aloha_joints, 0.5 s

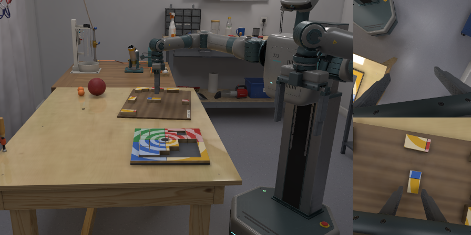R joints 87 98 -89 102 -90 88 42, 384 -674 79, 0 0 -100, -61 -79 0, 53. L joints 111 57 -94 91 101 -103 34, 603 425 259, 0 0 -100, 0 100 0, 128. Torso joints 592. Base. Camera 1484 1032 620, -56 -76 -33, -81 58 2
[1.932, 1.003, -1.643, 1.585, 1.770, -1.799, 0.599, 1.00, 1.527, 1.707, -1.557, 1.786, -1.568, 1.540, 0.733, 0.41, 0.592, 0.000, 0.000, 0.000]

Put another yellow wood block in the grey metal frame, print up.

[1.931, 1.004, -1.644, 1.587, 1.769, -1.797, 0.599, 1.00, 1.523, 1.711, -1.578, 1.779, -1.577, 1.516, 0.724, 0.41, 0.593, 0.000, 0.000, 0.000]
